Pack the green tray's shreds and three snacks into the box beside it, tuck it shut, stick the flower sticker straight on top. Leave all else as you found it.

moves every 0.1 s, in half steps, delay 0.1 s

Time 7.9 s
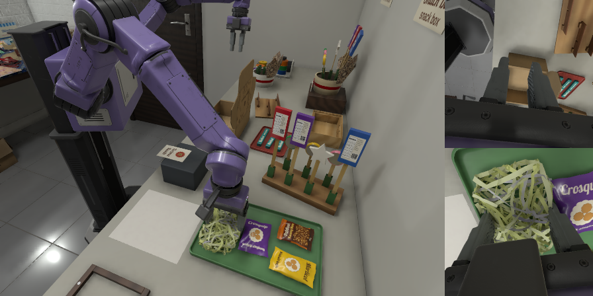C536 R505628342500600500594500466073e449518372 L517567524493598482594500466028e440521558

R500502500500500500460
R500504500500500498490
R502502498500500498490
R500502498500500500490
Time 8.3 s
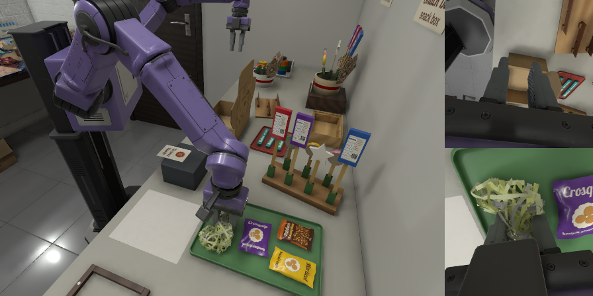C536 R504628342500600500594500467033e449519372 L517567525493598482594500466028e440521558

R500502498500500500495 L500500500
hold
hold
Re491502482
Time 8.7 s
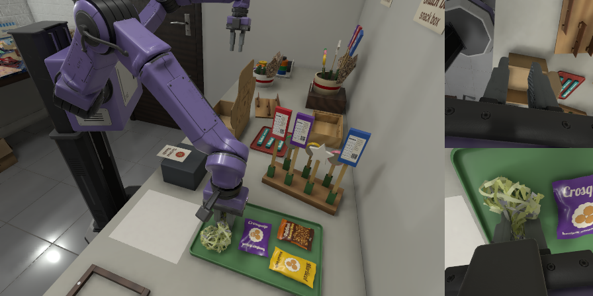C536 R504628342500600500594500467019e449519372 L517567525493598482594500466028e440522558

R500504500e476506460
Re465510440
Re459516429
Re457522426
